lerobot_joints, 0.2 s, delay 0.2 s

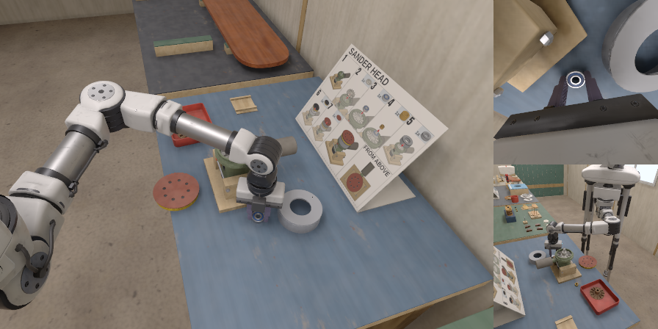R joints -19 98 96 107 84 82 -102, 641 -274 814, 0 0 -100, 26 -97 0, 32. Torso joints 559. Base. Camera 184 -419 1512, 64 26 -73, 40 -92 3
{"j1.pos": -18.6, "j2.pos": 97.8, "j3.pos": 96.1, "j4.pos": 106.7, "j5.pos": 84.2, "j6.pos": 82.1, "j7.pos": -102.3, "grip.pos": 29, "t1.pos": 558.9, "forward.pos": 0.0, "left.pos": 0.0, "turn_left.pos": 0.0}

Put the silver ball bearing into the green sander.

{"j1.pos": -18.9, "j2.pos": 100.0, "j3.pos": 93.4, "j4.pos": 106.5, "j5.pos": 81.3, "j6.pos": 84.2, "j7.pos": -101.9, "grip.pos": 20, "t1.pos": 559.0, "forward.pos": 0.2, "left.pos": 0.0, "turn_left.pos": 0.0}
